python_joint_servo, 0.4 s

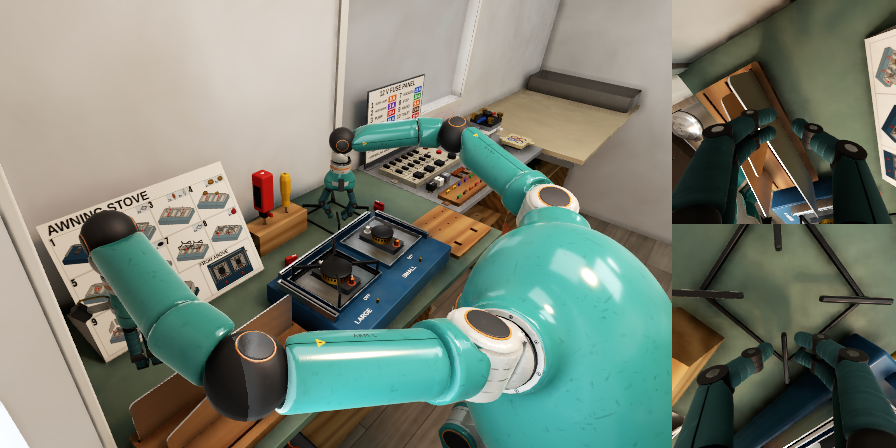R joints 123 61 -95 71 -74 80 -5, 635 -247 54, 1 0 -100, -77 -64 0, 23, tips 0 -20 145, 12 19 147, -12 19 147. L joints 122 86 -84 72 -75 99 -21, 560 444 153, -6 -2 -100, 82 -57 -4, 16, tips 0 17 145, 12 -16 146, -12 -16 147. Torso joints 349. Base. Camera 47 699 752, 44 -71 -55, -83 -56 5
right.servo_j([2.148, 1.071, -1.666, 1.246, -1.294, 1.396, -0.094])
right.gripper.move(0.023)
right.move_thumb(0.000, -0.020, 0.145)
right.move_index(0.012, 0.019, 0.147)
right.move_middle(-0.012, 0.019, 0.147)
left.servo_j([2.128, 1.501, -1.473, 1.249, -1.304, 1.723, -0.373])
left.gripper.move(0.016)
left.move_thumb(0.000, 0.017, 0.145)
left.move_index(0.012, -0.016, 0.146)
left.move_middle(-0.012, -0.016, 0.147)
torso.move(0.349)
base.move(0.000, 0.000, 0.000)

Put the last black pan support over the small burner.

right.servo_j([2.148, 1.072, -1.666, 1.246, -1.294, 1.397, -0.094])
right.gripper.move(0.009)
right.move_thumb(0.000, -0.014, 0.146)
right.move_index(0.012, 0.010, 0.147)
right.move_middle(-0.012, 0.010, 0.147)
left.move_thumb(0.000, 0.016, 0.146)
